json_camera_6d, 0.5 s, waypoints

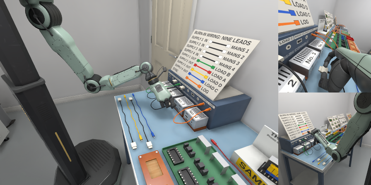R 178 80 805, 37 73 57, 28 50 -82, 7, tips 23 39 128, 28 75 131, 8 55 76, -14 52 67. Base. Camera 547, -4 -85 -53
{"arm": {"position": [0.178, 0.080, 0.805], "rotation": [0.889, -0.458, 0.018, 0.275, 0.502, -0.820], "gripper": 0.007, "thumb": [0.023, 0.039, 0.128], "index": [0.028, 0.075, 0.131], "middle": [0.008, 0.055, 0.076], "ring": [-0.014, 0.052, 0.067]}, "base": [0.000, 0.000, 0.000]}

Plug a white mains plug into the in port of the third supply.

{"arm": {"position": [0.182, 0.087, 0.813], "rotation": [0.884, -0.467, 0.024, 0.287, 0.502, -0.816], "gripper": 0.000, "thumb": [0.027, 0.054, 0.121], "index": [0.027, 0.059, 0.122], "middle": [0.008, 0.055, 0.074], "ring": [-0.014, 0.052, 0.066]}, "base": [0.000, 0.000, 0.000]}
